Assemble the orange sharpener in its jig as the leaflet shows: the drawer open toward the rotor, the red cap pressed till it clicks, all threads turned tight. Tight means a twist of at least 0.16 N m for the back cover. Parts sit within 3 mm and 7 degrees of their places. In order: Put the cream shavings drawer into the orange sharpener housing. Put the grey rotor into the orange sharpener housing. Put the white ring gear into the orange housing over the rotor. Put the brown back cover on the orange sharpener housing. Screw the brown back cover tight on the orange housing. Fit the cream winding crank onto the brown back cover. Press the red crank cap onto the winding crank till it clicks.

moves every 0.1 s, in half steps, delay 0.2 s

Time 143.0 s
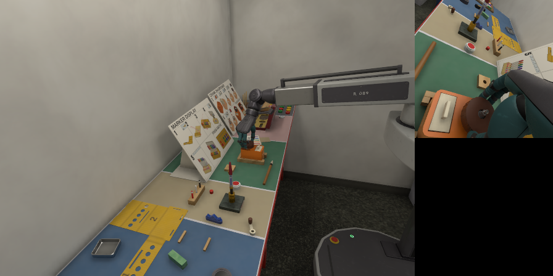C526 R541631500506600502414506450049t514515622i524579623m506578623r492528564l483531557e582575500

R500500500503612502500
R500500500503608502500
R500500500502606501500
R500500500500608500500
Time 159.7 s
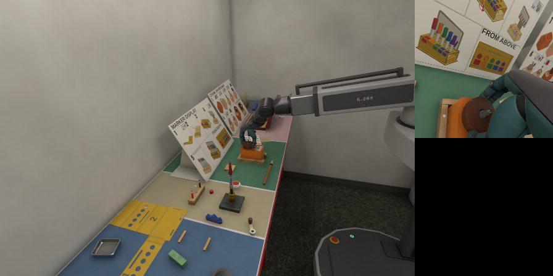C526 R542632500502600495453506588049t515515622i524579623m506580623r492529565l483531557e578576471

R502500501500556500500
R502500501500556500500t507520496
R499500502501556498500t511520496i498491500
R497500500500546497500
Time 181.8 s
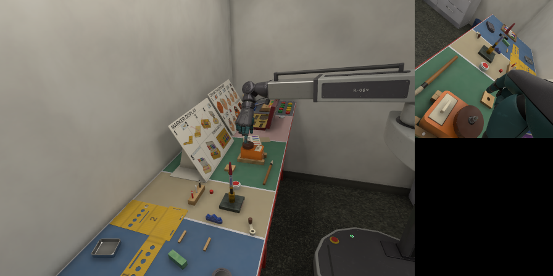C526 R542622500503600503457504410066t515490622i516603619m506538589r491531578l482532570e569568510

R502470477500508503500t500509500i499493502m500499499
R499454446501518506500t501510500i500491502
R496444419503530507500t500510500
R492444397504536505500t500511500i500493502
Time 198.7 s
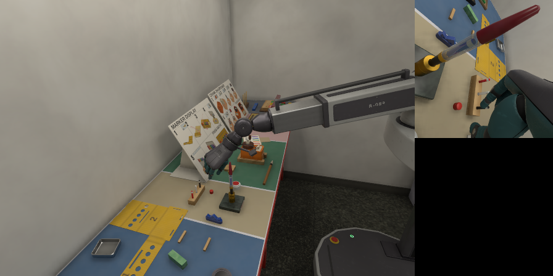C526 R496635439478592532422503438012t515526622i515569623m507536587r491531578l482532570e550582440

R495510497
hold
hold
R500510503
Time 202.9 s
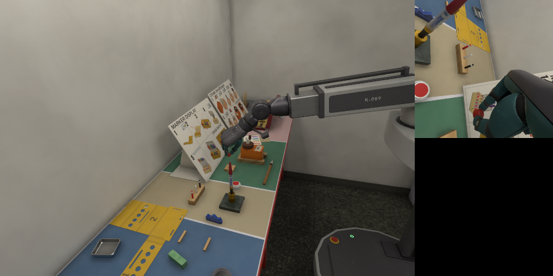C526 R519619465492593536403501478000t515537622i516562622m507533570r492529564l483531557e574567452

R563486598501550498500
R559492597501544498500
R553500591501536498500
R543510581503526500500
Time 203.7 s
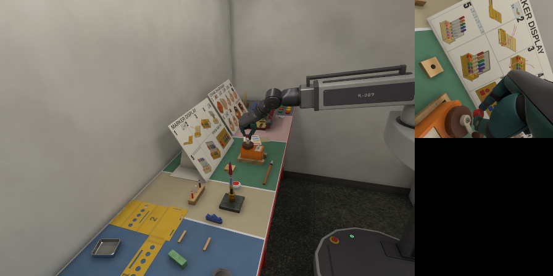C526 R541619498510593536403501523000t515537622i516562622m507533570r492529564l483531557e587567468

hold
hold
R499500502
hold
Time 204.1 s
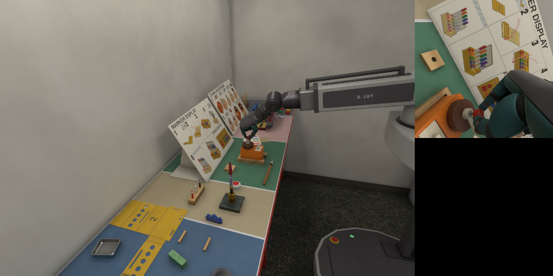C526 R542621499510592537403501523000t515537622i516562622m507533570r492529564l483531557e588569468

R498502503
R498504503498500499500t503515494
R498506503
R499506502
R499504502
R499504502
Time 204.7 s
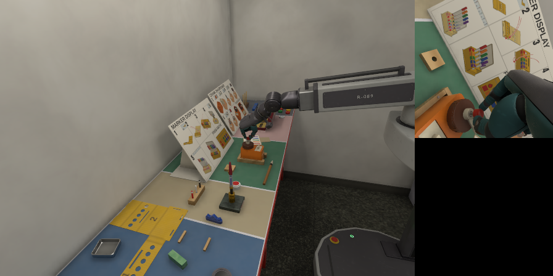C526 R542622499510593536403502523000t515537622i516562622m507533570r492529564l483531557e587570469

R499504502t502510496i501491498
R499504502t501507498i500495499
R499504502i501495499m500500502r500501499l501500502
R499504502t501506498i501493499m500500503r500501500l501500503
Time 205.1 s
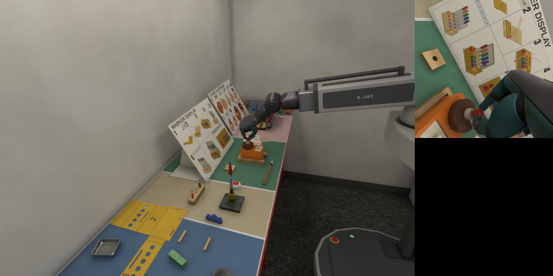C526 R542623499510593536403502523000t516537622i516563622m507533570r492529564l483531557e587570469

hold
hold
R500502500
hold
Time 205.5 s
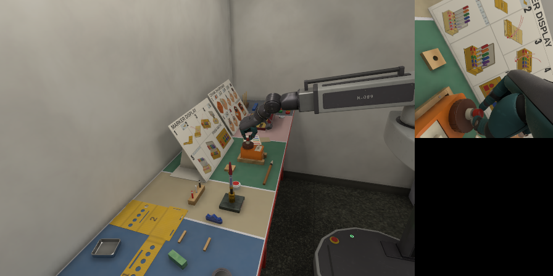C526 R542623500510593536403502523000t516537622i516563622m507533573r492529566l483531558e587571469

hold
Rt500511496i501491498
Rt501512495i502490498m500500499r499500498l501500500
Rt501513495i502489497m500500498r499500497
R498502503l500500499
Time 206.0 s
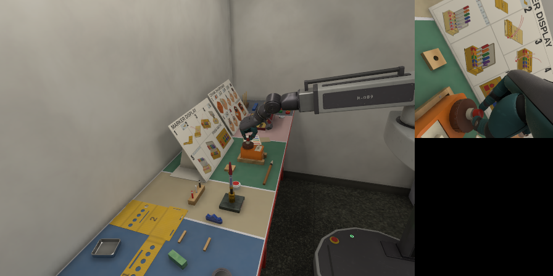C526 R542624499510593536403502523000t516537622i516562622m507533573r492529566l483531558e587571469

R499504502i501488497m500500498
R499504502r500500498
R499504502
R499506502
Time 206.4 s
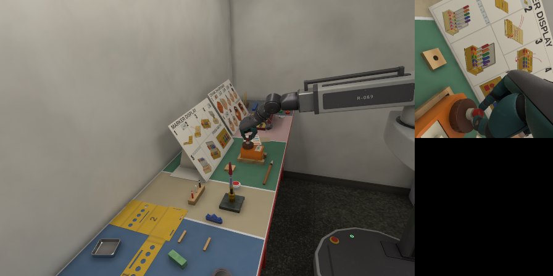C526 R542624499510593536403502523000t516538622i516563622m507533571r492529564l483531557e587571469

hold
R497506500t502513495i502486497
R499508502t503516494i503484496
R499508502t503518493i503481495
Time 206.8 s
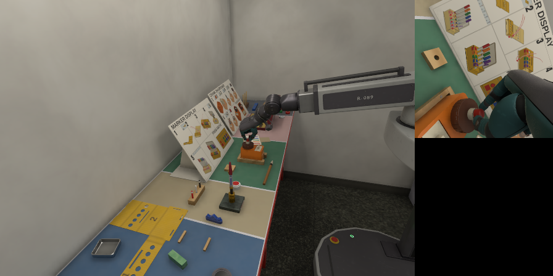C526 R542624499510593536403502523000t515538622i516563622m507533570r492529564l483531557e587572469

R499510502t503521491i503479494
R499512502t504523489i503477492
Rt505527487i504476492
Rt506526487
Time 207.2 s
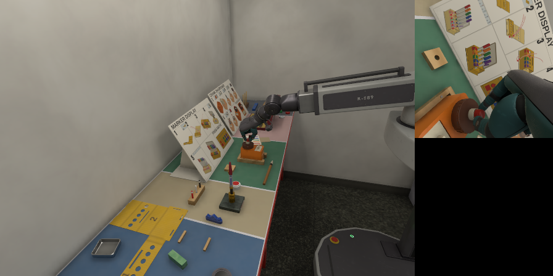C526 R542625499510593536403501523000t514537622i516561622m507533570r492529564l483531557e587573469

hold
hold
Rt509526487
hold
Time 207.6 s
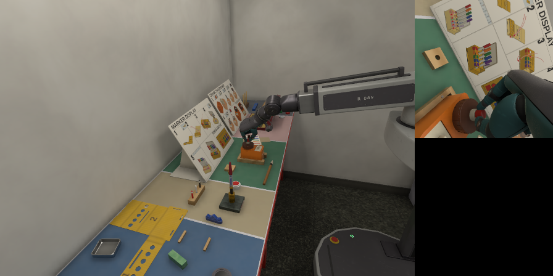C526 R542625499510593536403501523000t511538621i520559622m507533570r492529564l483531557e587573469

Rt512526487
Rt508518493i499486495
R498504503t502504499i499497499r500500499
R498502503t500499500i500501500r501500500
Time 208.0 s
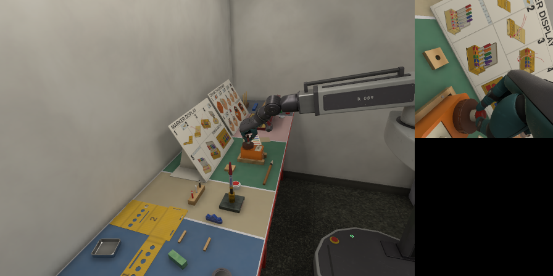C526 R542625499510593536403501523000t511538621i520558622m507533570r492529564l483531557e587573469

Rr499500500
R500500503t501500499i501500500r499500500
Ri500501500
R499496502t501497500i500503501
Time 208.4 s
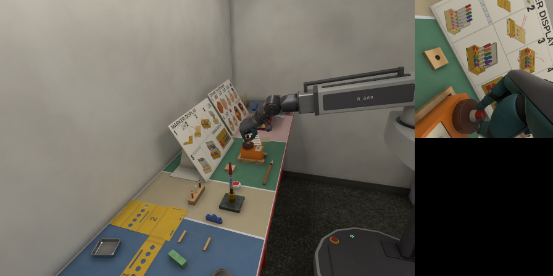C526 R542625499510593536403502523000t510535622i520560622m507533570r492529564l483531557e587573469

R498484503t503493500i499507501m500501506r500500503l500499504
R499468502t504490500i497510501m500501511l500500504
R503444502494500501500t503490500i496510500m500502511r500501509l500501507
R507426500488500504500t502490501i496509500m499502509l500500505
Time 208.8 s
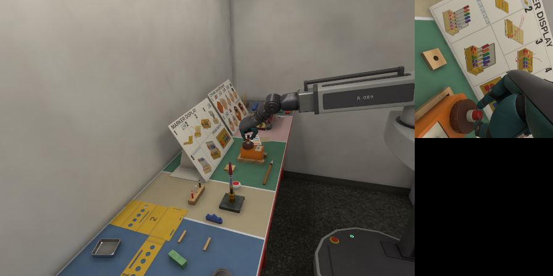C526 R542622499510593536403502523007t513529622i519567623m507533576r492529567l482531559e587570469

R512422501481500506500m499502506r499501506l500501508
R514428500478500507500t501496500r499501505l500501507
R516442501479500505500m500501502r500501503l500501502
R514456500485500504500r500501502l500501502
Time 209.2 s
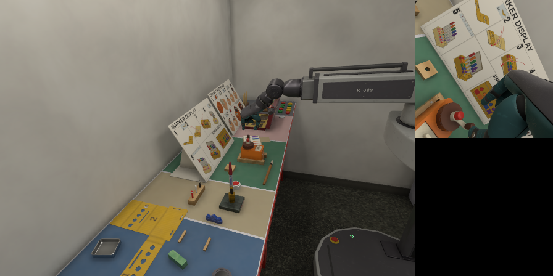C526 R544606499506597525403500523021t515520622i516576623m506536585r491530576l482532568e591556473

R510470500490500503500l500501502
R506482499494500501500m500500501
hold
Rl500500501
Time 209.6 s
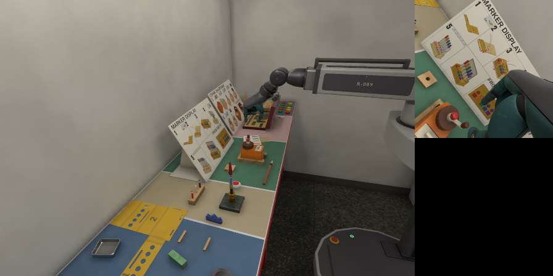C526 R546599498504598517403500523022t515519622i515576623m506536586r491531578l482533570e594550475

hold
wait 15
R498508506
R498516510
R496528517500504500500
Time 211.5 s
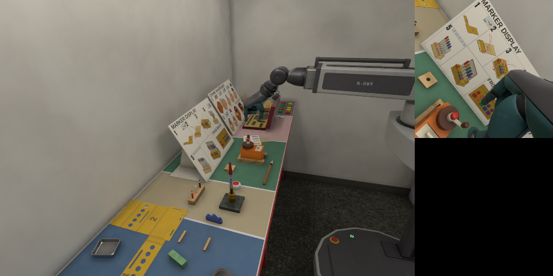C526 R546599498504598517403500523022t515519622i515576623m506536587r491531579l482532570e594550475

R493538520500506500500
R493544520500508500500
R494544523500510500500
R494544523500512500500
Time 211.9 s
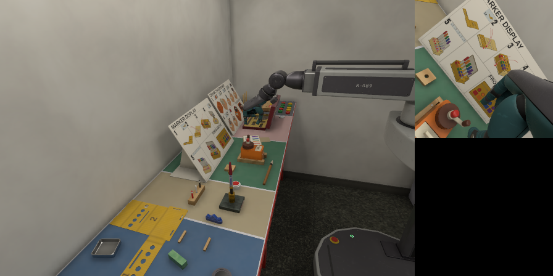C526 R546605501504599517403500526022t515519622i515576623m506536587r491531579l482532570e593556478

R493544520500512500500
R493544520500512500500
R493546520500510500500
R493540517500508500500
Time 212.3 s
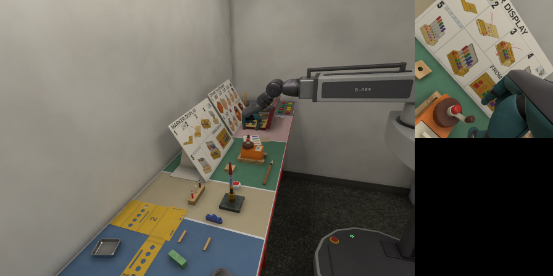C526 R545615506506599516406500534022t515519622i515576623m506536587r491531579l482532570e590564480

R496534512500508500500
R499524509
R499516504
R502508501
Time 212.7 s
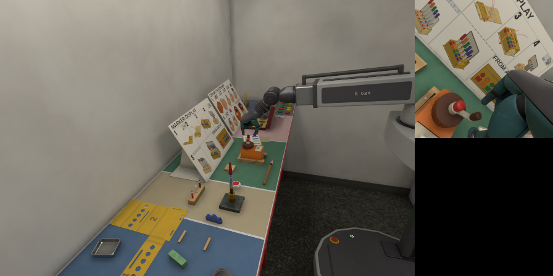C526 R544623509507599515408500540022t515519622i515576623m506536587r491531579l482532570e589570481

R506502499
R510500497
R512500496
R512500496
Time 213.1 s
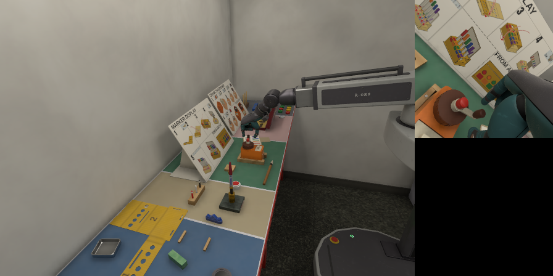C526 R545625509507599516408500540022t515519622i515576623m506536587r491531579l482532570e589571481

R511500498
R510500497
R510502497
R507502497
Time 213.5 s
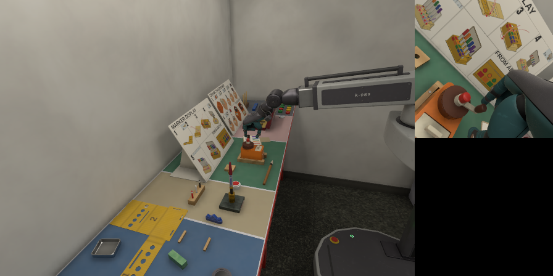C526 R547624508507599516408500540022t515519622i515576623m506536587r491531579l482532570e593570480

R506500499
hold
R499500502
R489500505
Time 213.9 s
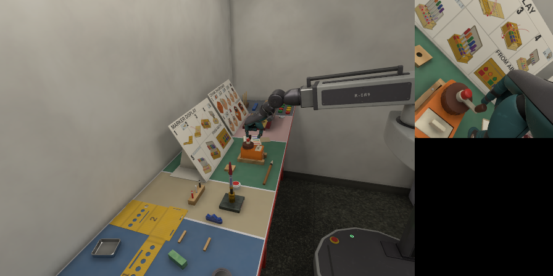C526 R549624507507599516408500540022t515519622i515576623m506536587r491531579l482532570e594570479

R483500507
R483502507
R485502507
hold
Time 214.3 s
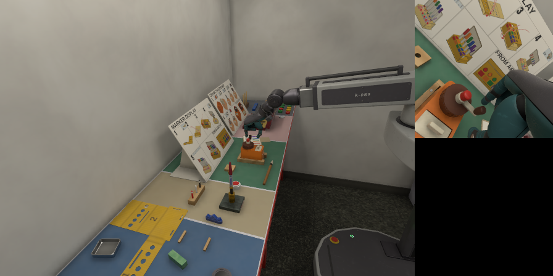C526 R547624508507599515408500540022t515519622i515576623m506536587r491531579l482532570e591570480

R496500502
hold
hold
hold
hold
R499500502
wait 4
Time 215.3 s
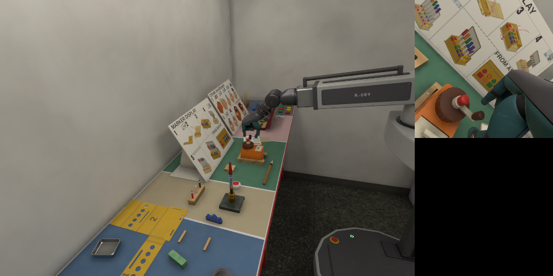C526 R546624509507599516408500540022t515519622i515576623m506536587r491531579l482532570e590570481

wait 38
R499490502t500501500i500498499
R499476502t500498500i500502499
R500456500t500494500i500506499
R500438500t500491500i500510500
R503426500
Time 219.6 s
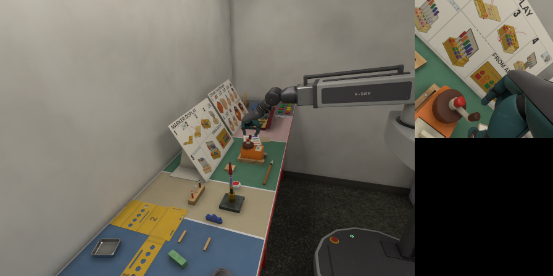C526 R546619509507599516408500540025t515517622i516578622m506536587r491531579l482532570e591566481

R506422499
R508426499
R510436500
R510450500i499500500
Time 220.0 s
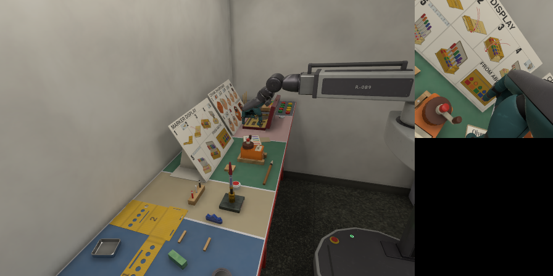C526 R547603508507599516408500540035t515511622i516585623m506536587r491531579l482532570e592553480

R508462499
R506472499
R503482500
hold
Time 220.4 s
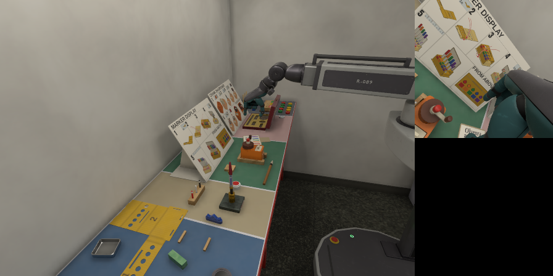C526 R549594507507599516408500540036t515510622i515586623m506536587r491531579l482532570e594546480

R499498502
hold
hold
hold
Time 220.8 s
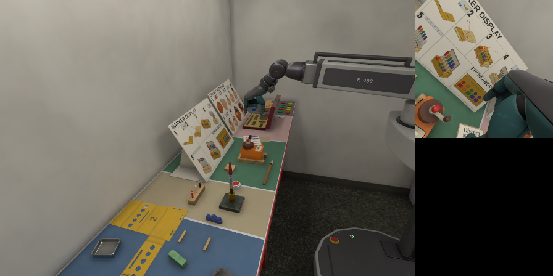C526 R549593507507599516408500540036t515510622i515586623m506536587r491531579l482532570e594545480

hold
hold
hold
hold
